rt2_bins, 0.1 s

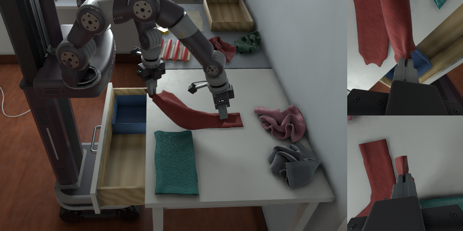R 558 -288 248, 25 1 -97, 0 -100 -1, 3. L 303 -140 247, -1 0 -100, -84 -54 0, 4. Base. Camera 320 -1126 1015, 5 74 -67, 100 -5 2

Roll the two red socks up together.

0 131 133 123 128 128 128 253 131 133 123 128 128 128 255 128 128 128
